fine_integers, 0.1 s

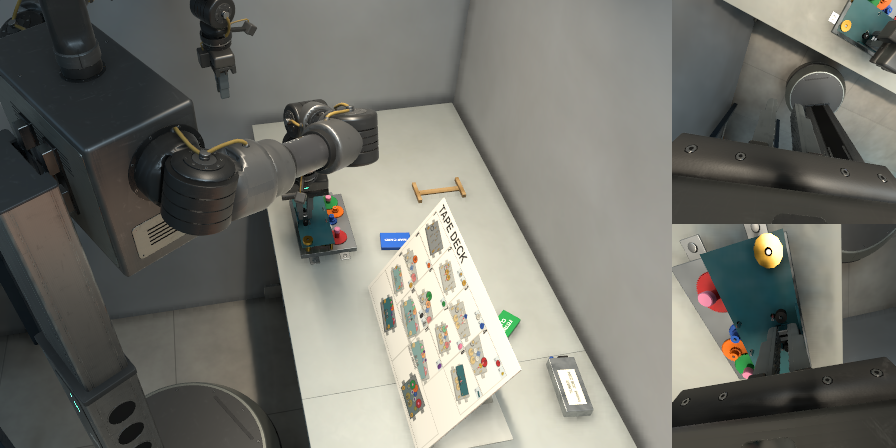R 477 -3 58, 0 0 -100, -85 53 0, 11. L 439 236 315, 0 0 -100, -34 -94 0, 19. Base. Camera -272 -908 1231, 48 51 -72, 73 -68 1
47721,-302,5839,-15163,27456,-7,1077,43916,23602,31459,-30932,5403,46,1860,0,0,0

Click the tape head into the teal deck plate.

47738,-287,5524,-15166,27456,-12,0,43934,23585,31449,-30931,5404,50,1860,-5,0,-3
